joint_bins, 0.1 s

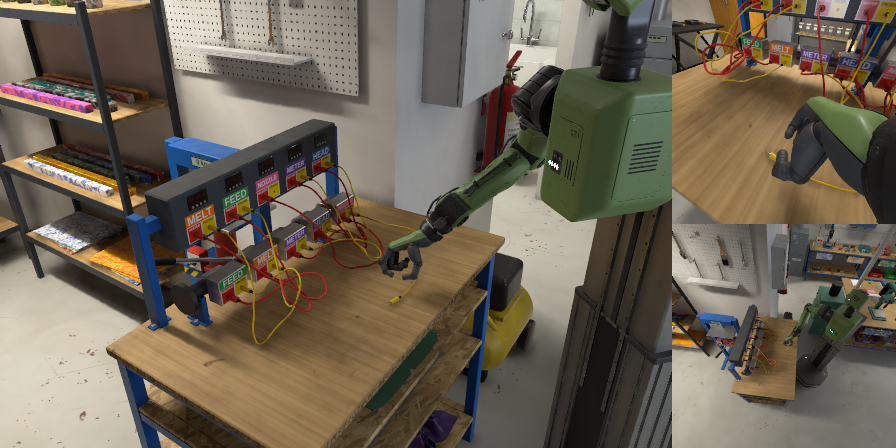R joints -41 43 122 -40 92, 326 -301 65, 29 38 -88, 75 -66 -4, 11, tips 18 29 106, 18 65 107, 7 43 74, -10 40 66. Torso joints 876. Base. Camera 727 804 855, -19 -86 -47, -97 24 -3

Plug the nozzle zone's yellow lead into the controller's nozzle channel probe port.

129 127 128 128 126 29 128 128 128 128 128 128 128 128 128 128 128 128 120 128 128 128
